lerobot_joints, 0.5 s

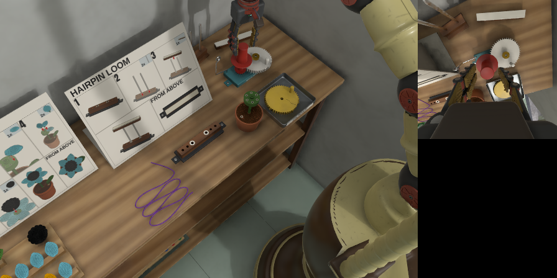R joints -2 34 24 68 0 53 7, 731 31 163, -1 0 -100, -8 -100 0, 58. Torso joints 261. Base. Camera -13 569 1145, 42 -24 -87, -47 -88 1
{"j1.pos": -2.5, "j2.pos": 34.2, "j3.pos": 24.3, "j4.pos": 68.0, "j5.pos": 0.0, "j6.pos": 53.5, "j7.pos": 7.2, "grip.pos": 44, "t1.pos": 261.3, "forward.pos": 0.0, "left.pos": 0.0, "turn_left.pos": 0.0}

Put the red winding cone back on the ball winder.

{"j1.pos": -2.5, "j2.pos": 23.3, "j3.pos": 22.8, "j4.pos": 74.1, "j5.pos": 0.0, "j6.pos": 60.0, "j7.pos": 7.2, "grip.pos": 74, "t1.pos": 261.4, "forward.pos": 0.0, "left.pos": 0.1, "turn_left.pos": 0.0}
